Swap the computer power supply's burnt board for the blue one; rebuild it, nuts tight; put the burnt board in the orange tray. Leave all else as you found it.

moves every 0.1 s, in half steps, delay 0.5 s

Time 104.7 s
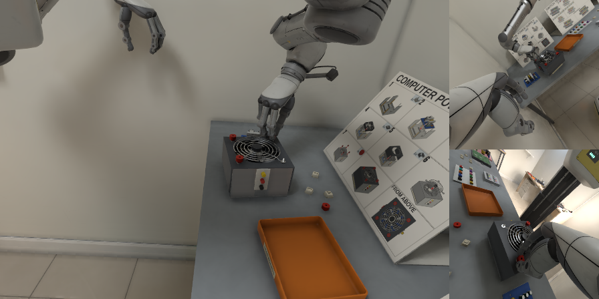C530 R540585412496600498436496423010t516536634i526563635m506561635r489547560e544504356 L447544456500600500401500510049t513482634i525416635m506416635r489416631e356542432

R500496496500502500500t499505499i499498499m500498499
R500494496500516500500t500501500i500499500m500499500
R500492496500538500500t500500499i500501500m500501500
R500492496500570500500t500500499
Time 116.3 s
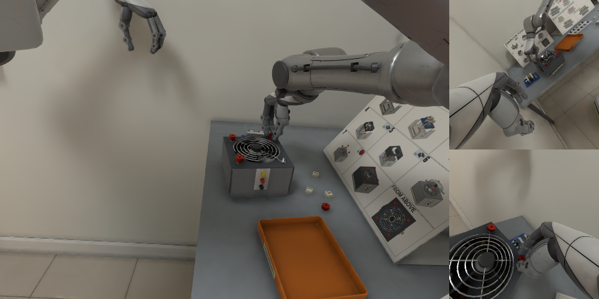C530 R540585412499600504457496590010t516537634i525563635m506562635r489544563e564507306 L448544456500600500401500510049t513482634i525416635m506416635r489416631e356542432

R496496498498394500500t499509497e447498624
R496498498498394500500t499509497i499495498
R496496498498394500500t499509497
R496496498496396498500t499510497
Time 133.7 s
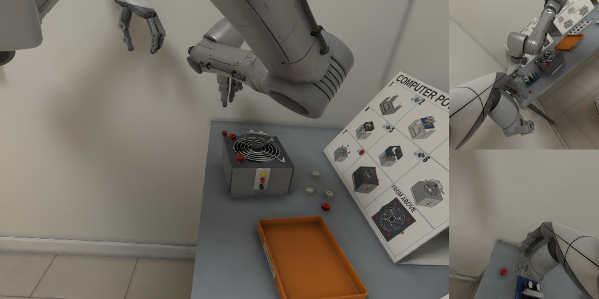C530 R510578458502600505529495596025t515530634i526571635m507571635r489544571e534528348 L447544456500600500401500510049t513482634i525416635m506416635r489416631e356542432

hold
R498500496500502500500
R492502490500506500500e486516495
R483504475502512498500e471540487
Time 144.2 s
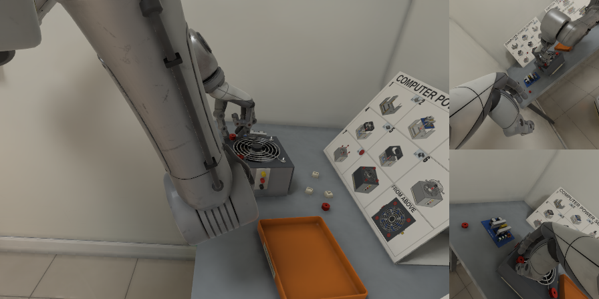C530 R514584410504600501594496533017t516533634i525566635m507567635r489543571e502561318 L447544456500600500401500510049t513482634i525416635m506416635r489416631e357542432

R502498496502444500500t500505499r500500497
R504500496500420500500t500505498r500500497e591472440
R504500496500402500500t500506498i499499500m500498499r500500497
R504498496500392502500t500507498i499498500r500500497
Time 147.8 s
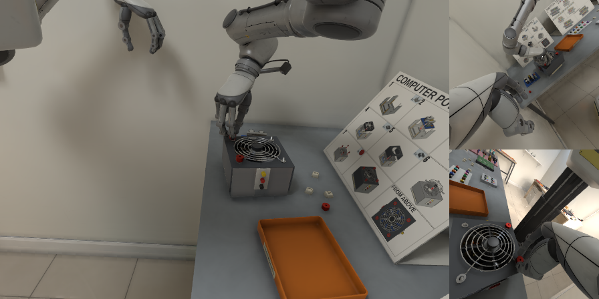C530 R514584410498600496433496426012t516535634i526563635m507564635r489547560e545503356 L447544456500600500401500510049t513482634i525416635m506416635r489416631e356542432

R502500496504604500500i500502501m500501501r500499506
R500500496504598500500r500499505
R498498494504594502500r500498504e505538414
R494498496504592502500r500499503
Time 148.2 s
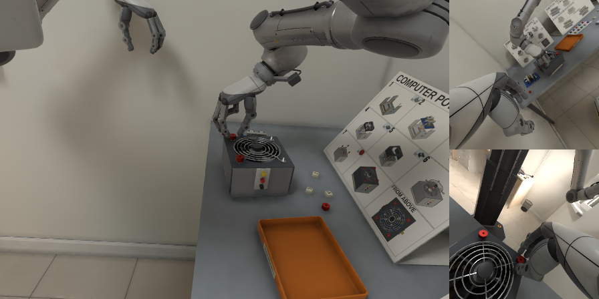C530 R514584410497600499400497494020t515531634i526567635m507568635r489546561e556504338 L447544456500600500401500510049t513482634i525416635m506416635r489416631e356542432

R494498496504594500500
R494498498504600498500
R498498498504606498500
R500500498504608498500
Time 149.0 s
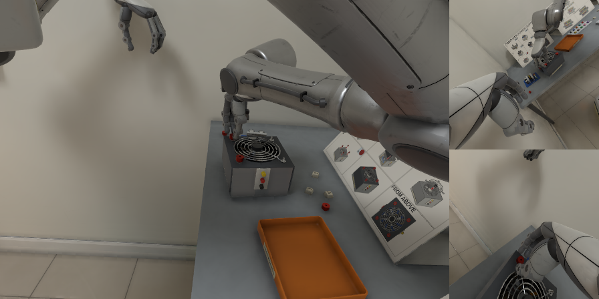C530 R514584409498600503479497598023t515531634i526570636m507570636r489544571e555524303 L448544456500600500401500510049t513482634i525416635m506416635r489416631e356542432

R496500498498602496500e389544580
R496500498498564496500
R498498498498526496500
R502498496
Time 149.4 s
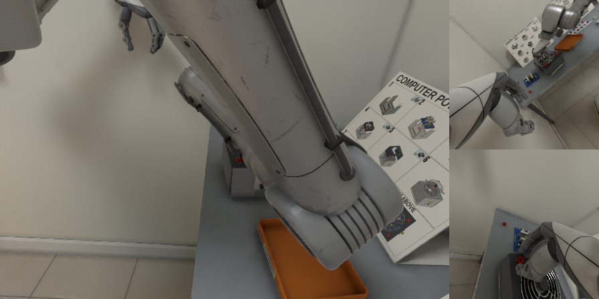C530 R514584410500600504553496585023t515531634i526570636m507570636r489544571e532549302 L447544456500600500401500510049t513482634i525416635m506416635r489416631e356542432

hold
hold
hold
hold
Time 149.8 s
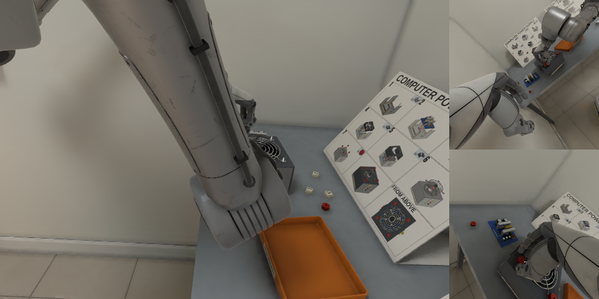C530 R514584410503600502591496542023t515531634i526570636m507570636r489544571e510559315 L447544457500600500401500510049t513482634i525416635m506416635r489416631e357542432

R500498498
R500498498
hold
hold
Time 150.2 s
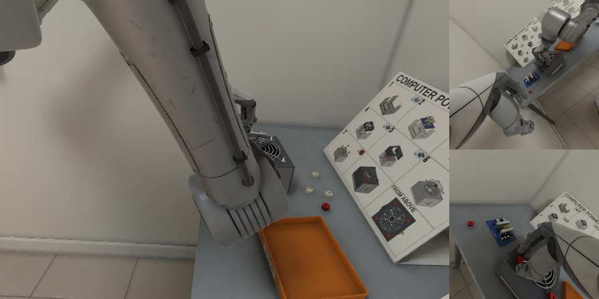C530 R514584409504600502591496541023t515531634i526570636m507570636r489544571e510559316 L447544456500600500401500510049t513482634i525416635m506416635r489416631e357542432

R500502498500498500500t500502501i500496500m500496500
R500504498500496500500t501503501i500494500m500494500
R500502496500494500500t501504501i500494500
R500500496502494500500t501505500i500494500m500494500
R500498496502492500500t501506500
R500498498500484500500t500504499i500498499m500498499
R500500498500464500500t501508497i499497498m499497497r500500498
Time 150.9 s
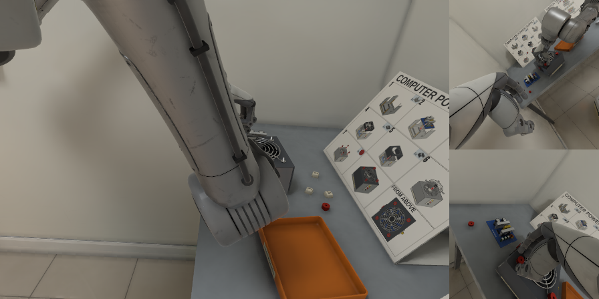C530 R514584410504600502591496542022t515531634i526569636m507569636r489544571e510559316 L447544456500600500401500510049t513482634i525416635m506416635r489416631e357542432

R502500498500442500500t501511496i499495498m499495497r500500497e566474457
R502498496500418500500t501512496r500500497
R502498496502402500500t501512497r500500497e612436442
R502498496502394502500t501511496r500500497
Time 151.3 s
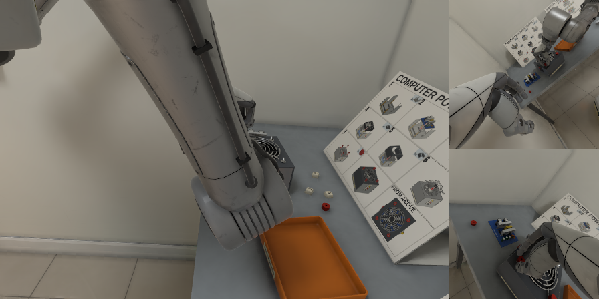C530 R514584410504600502589496546012t516535635i526563636m507563636r489544571e511559314 L447544456500600500401500510049t513482634i525416635m506416635r489416631e357542432

R504498498500394504500t501511497r500500497
R502498498500394504500t500511497r500500497
R502498498502394504500t500511497r500501497
R502498498502398504500t500511497r500501497
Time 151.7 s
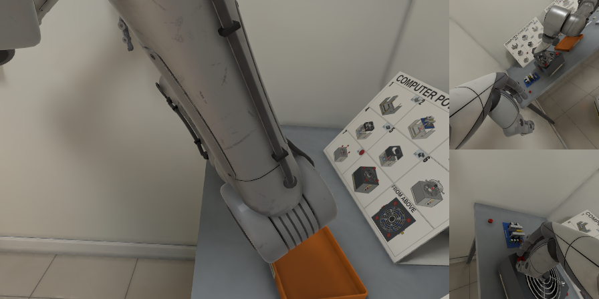C530 R514585410504600502564496576010t516536634i526561635m506562635r489544568e523554307 L447544456500600500401500510049t513482634i525416635m506416635r489416631e357542432

R502496500500404504500t500511497r500501497
R502498500500410502500t500511497r500501498
R504498500500412502500t500511497e524396597
R504498500498410502500t500510497r500502499
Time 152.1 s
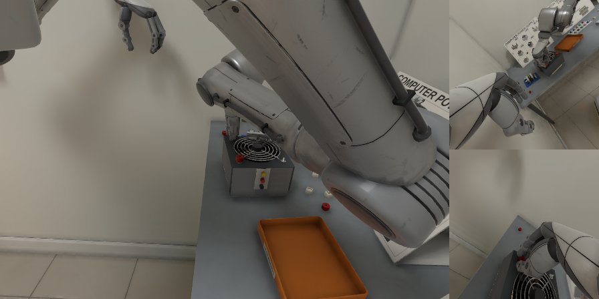C530 R514585410501600503494497600009t516536634i526561635m506562635r489544565e547535301 L447544456500600500401500510049t513482634i525416635m506416635r489416631e356542432

R500496502498402502500t499508498i498495498m500494498
R498498502498396502500t499507498m500493497
R496498502498392502500t499508498
R496496500498392500500t499509497m500494497
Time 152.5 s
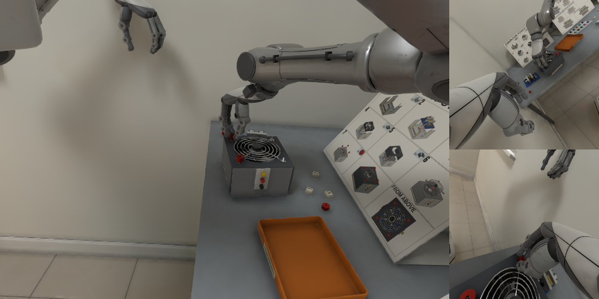C530 R514585409498600503431496572009t516537634i526561635m506563635r489545561e563506314 L448544456500600500401500510049t513482634i525416635m506416635r489416631e356542432

R496496500498392500500t499509497m500495498e437498612
R496498500498392498500t499510497
R496496500498392498500t499510497
R496496498498400498500t499510497e441490578
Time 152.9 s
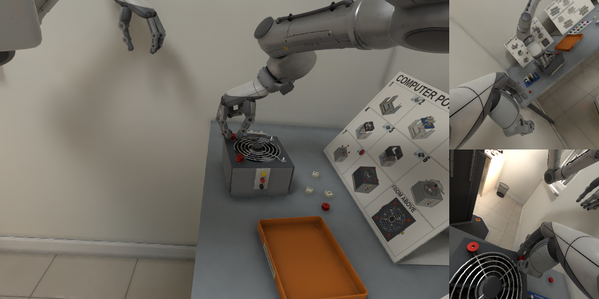C530 R514585409496600501401496512009t516538634i525562635m506563635r489547560e560501331 L448544456500600500401500510049t513482634i525416635m506416635r489416631e356542432

R496498498498416498500t499510497
R496498498498440498500t498510497
R496496498498468498500t498510497
Rt498510497
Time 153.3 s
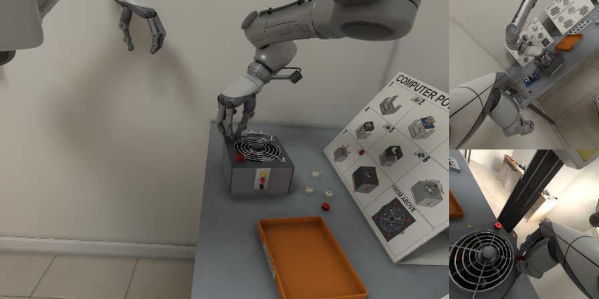C530 R514585410496600498420496440009t516537634i525561635m506563635r489547560e549501351 L448544456500600500401500510049t513482634i525416635m506416635r489416631e356542432

Rt498510497
Rt498510497
R498496496500506500500t499506498i500497499m500497499
R498494496500520500500t500501500i500499500m500499500
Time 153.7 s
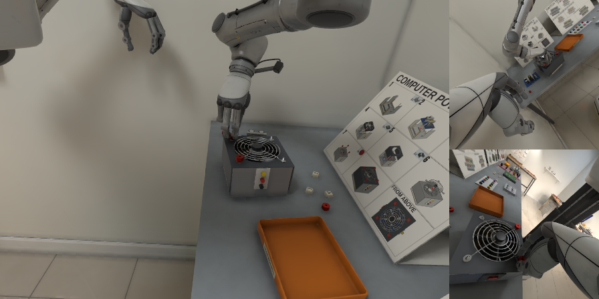C530 R514585410498600496468495406010t516537634i525561635m506563635r489547560e541499362 L447544456500600500401500510049t513482634i525416635m506416635r489416631e356542432

R500492496500542500500t500499500i500501500m500501500
R500492496502574500500e533502465
R502496496502596500500t500499500i499501500m500501500e546504444
R502498496500606500500i500501500m500502500
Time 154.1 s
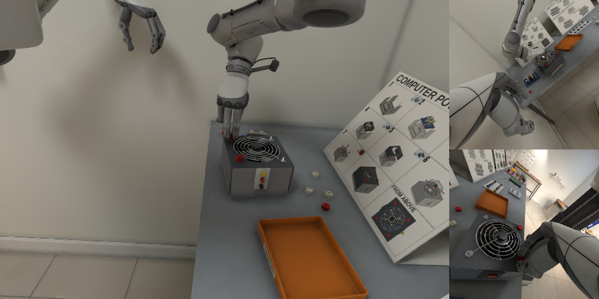C530 R514585410499600495472495404010t516537634i525562635m506563635r489547560e540499363 L447544456500600500401500510049t513482634i525416635m506416635r489416631e356542432

R502500496500608502500t499496500i500505500m500504500
R502498496502608502500i500508500m500505500r500498504e556506406
R502498496504608502500i500506500m500505500r500499505
R502498496504608500500r500499506
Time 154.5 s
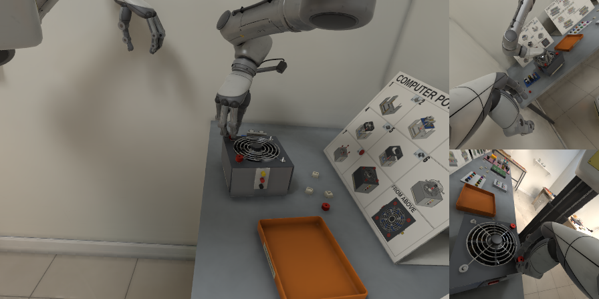C530 R514584410498600496445496417012t516535634i525563635m506564635r489547560e544499358 L447544456500600500401500510049t513482634i525416635m506416635r489416631e356542432

R502500494502604500500r500499506e540488412
R502500496502594502500r500499505
R500498496504586502500m501500500r500498504
R494498496504582502500e499554420
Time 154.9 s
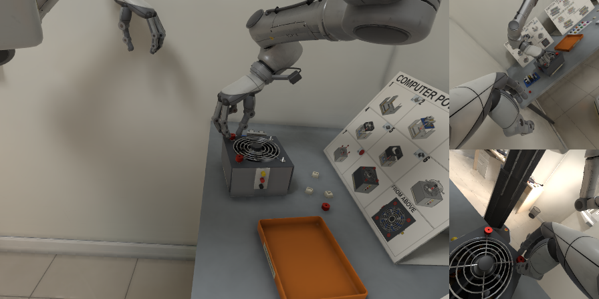C530 R514584410497600498402496479019t516532634i525567635m506567635r489546561e555501342 L447544456500600500401500510049t513482634i525416635m506416635r489416631e356542432

R492498496504580500500
R494500496504584500500r500500501e452636412
R496500498504594498500e421660421
R500500498504604498500
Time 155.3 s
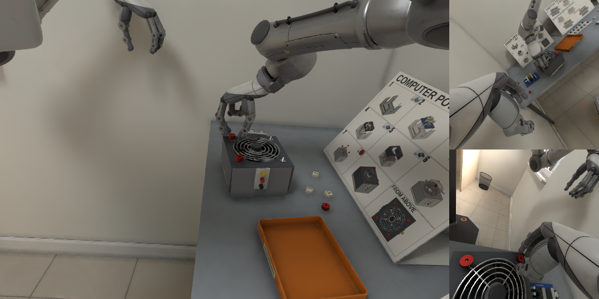C530 R515584410497600500413497550023t515531634i525570635m506570635r489545569e564498324 L447544456500600500401500510049t513482634i525416635m506416635r489416631e356542432

R502498498504608496500
R500500498502608496500
R498500500500608496500
R498500500500610496500e378582559
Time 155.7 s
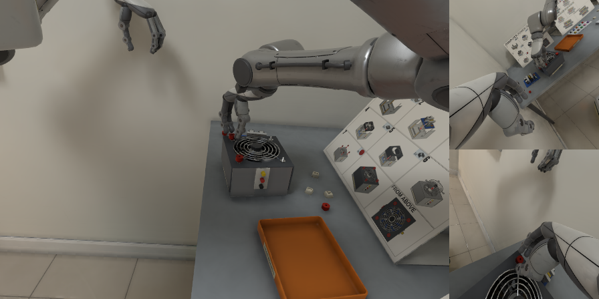C530 R514584410497600502455497589023t515531634i525570635m507570635r489543571e560515308 L447544456500600500401500510049t513482634i525416635m506416635r489416631e356542432

R496500498498610496500
R496500498498598496500
R496500498498560496500
R498498496498524496500
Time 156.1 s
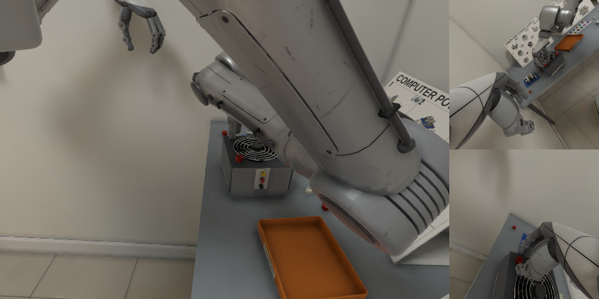C530 R514584410499600504528496596023t515531634i525570635m507570635r489543571e539543301 L447544456500600500401500510049t513482634i525416635m506416635r489416631e356542432

hold
R500498496
R498500498t500502500i500498500m500498500
R498502498500496498500t501505500i500495500m500495500e510496500
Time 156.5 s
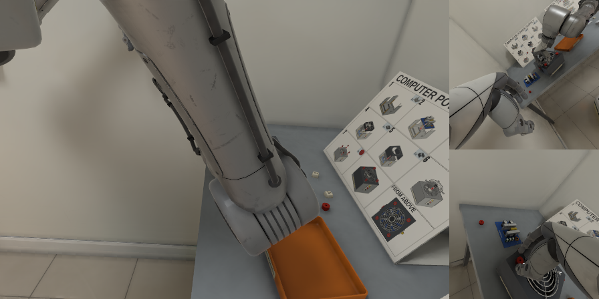C530 R514584410502600503586497550023t515531634i525570635m507570635r489544571e514558313 L447544456500600500401500510049t513482634i525416635m506416635r489416631e357542432

R500504498500494500500
R502502498500494500500t501505500i500495500m500495500
R502500498500494500500t500499500i500495500m500495500
R502500496500492500500t500502499i501500500m500499500
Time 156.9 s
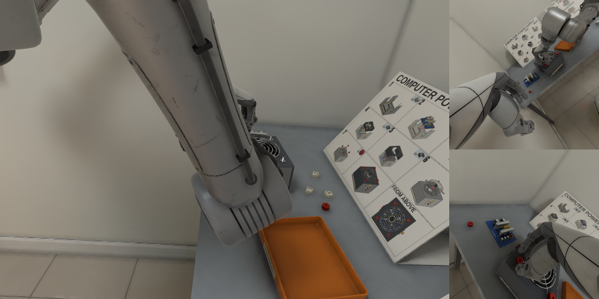C530 R514584409504600502591496541023t515531634i525570635m507570635r489544571e511559316 L448544456500600500401500510049t513482634i525416635m506416635r489416631e357542432

R502500496500484500500t501507498i500499499m499499499r500500499
R500498498500462500500t501512497i499498499m499498498r500500497
R500498498500438500500t501513497i499496499m499497498e570472455
R502498496502416500500t501512497r500500497
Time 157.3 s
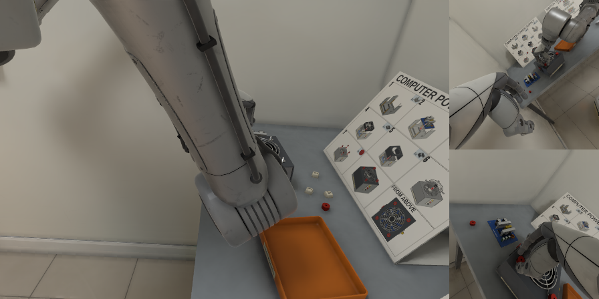C530 R514584410504600502590496544016t516534635i525565635m507565635r489544571e512558315 L447544456500600500401500510049t513482634i525416635m506416635r489416631e356542432

R504498496502402502500t501511497i499495498m500496499r500500497e612432442
R502498498500394502500t501510497r500500497
R502498498500392502500t500510497r500500497
R502498498502392504500t500510497r500500497
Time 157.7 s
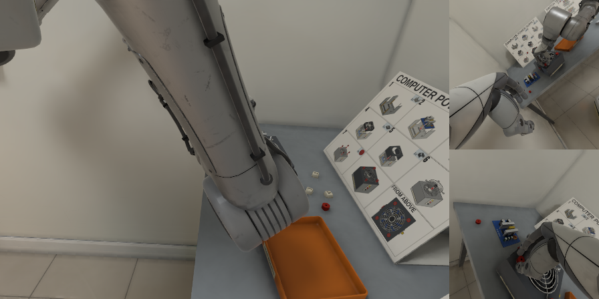C530 R514585410504600502582496556012t516535634i525563635m506563635r489544570e516557312 L447544456500600500401500510049t513482634i525416635m506416635r489416631e357542432

R500498498502394504500t500510497r500501497
R500498496500400504500t500510497r500501497
R500498496500406504500t500510497
R502498498498412504500t500510497r500501498
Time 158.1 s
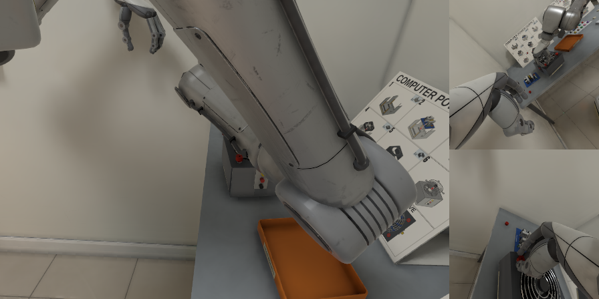C530 R514585410503600503520496598010t516537634i525563635m506562635r489544566e543539301 L447544456500600500401500510049t513482634i525416635m506416635r489416631e357542432

R504498498498418502500t500510497
R504498500498416500500t500509498m500496498r500501499
R500498500498406502500t499508498i499494498r499501499
R498498498498396504500t499507498i499493498m500494497
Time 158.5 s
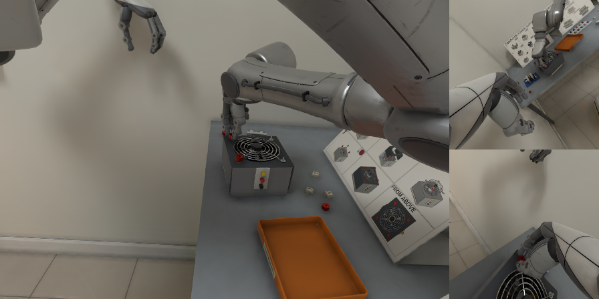C530 R514585410500600504456496590010t516537634i525563635m506562635r489544563e558519306 L448544456500600500401500510049t513482634i525416635m506416635r489416631e356542432

R498498498498392502500t499507498
R496496498498392500500t499508497
R496496498498392500500t499508497m500495498e438502606
R496498498498394500500t499509497i499495498
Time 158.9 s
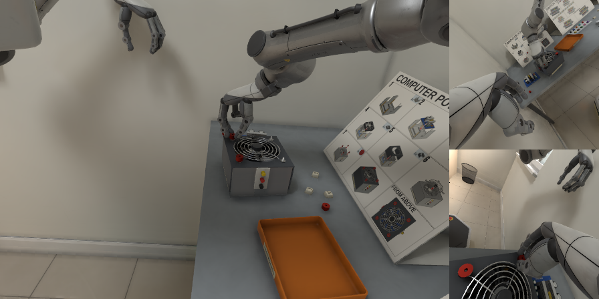C530 R514585410498600502413497549009t517539633i525564635m506563635r489545561e564497324 L447544456500600500401500510049t513482634i525416635m506416635r489416631e356542432

R498498496498392498500t499510497e434492593
R498496496498398498500t499510498
R498496498498414498500t499510497i500497499m500497499
R498498498498436498500t499510497
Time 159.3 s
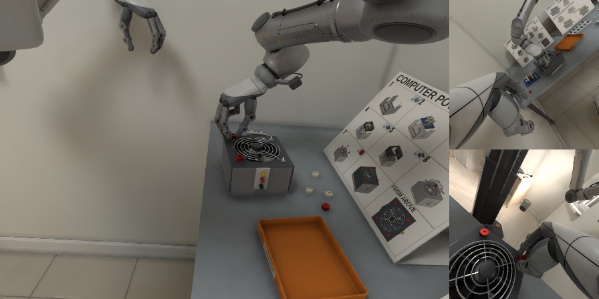C530 R514585410496600500403496476010t516537634i525563635m506563634r488546560e556500342 L448544456500600500401500510049t513482634i525416635m506416635r489416631e356542432

R498498496498466498500t499510497
R498498496498488498500t499510497i499496499m500496498
Rt499510497
Rt499510497
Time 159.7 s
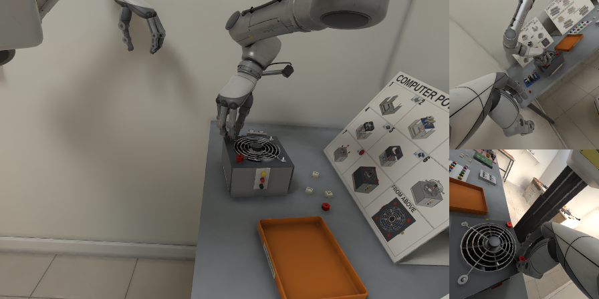C530 R514585410496600497445496416010t516536634i525562634m506562634r488546560e544499359 L447544456500600500401500510049t513482634i525416635m506416635r489416631e356542432

R500496496500504498500t499506498i499497499m500498499
R500494496500518500500t500502500i500499500m500499500
R500492496502540500500t500499500i500501500m500501500e517498485
R500492496502570500500e531500467
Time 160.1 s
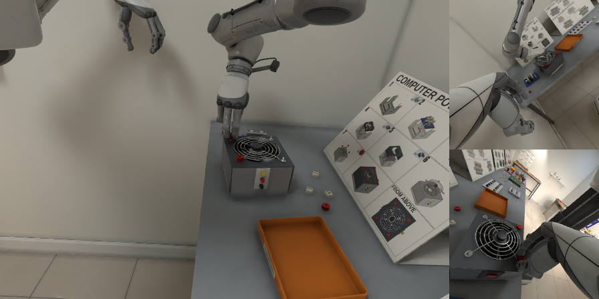C530 R514585410498600495472495404010t516537634i526563635m506562635r488546560e540499363 L447544456500600500401500510049t513482634i525416635m506416635r489416631e356542432

R502494496500594500500i500501500m500501500e544506446
R502498494500606502500t500499500i500502500m500502500
R502500496502608502500t499496500i500504500m500504500e558508414
R500498496502608502500m500504500
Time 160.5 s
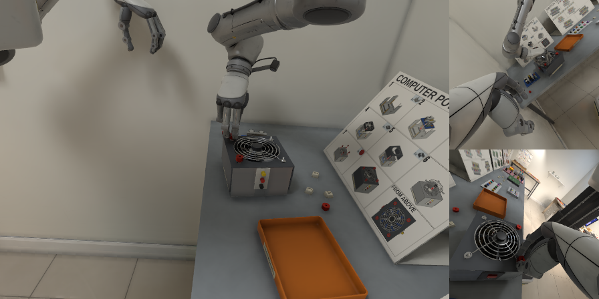C530 R514584410499600495467495406011t516536634i526563635m506563635r488546560e541499363 L447544456500600500401500510049t513482634i525416635m506416635r489416631e356542432

R500498496502608502500i500503500m500504500r500499502e554498402
R500498496502608502500t500499500i500502500r500499506
R502498496504604500500m500502501r501497507
R502498496504594500500i500502501r501498507
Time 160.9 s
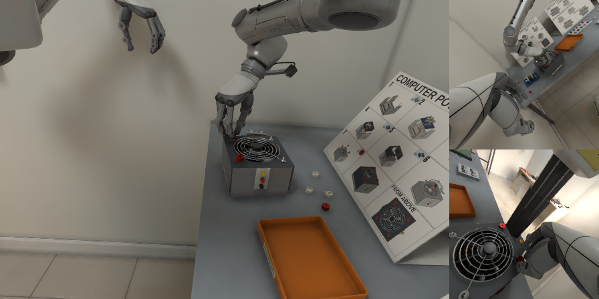C530 R514584410497600497419496441013t516535634i526564635m506564635r488546560e549499352 L447544456500600500401500510049t513482634i525416635m506416635r489416631e356542432

R498498496504582502500r501499505
R494498498504578502500i500501500m501500500r500500504
R492498496504578502500e487588415
R494498496504578502500e466626409
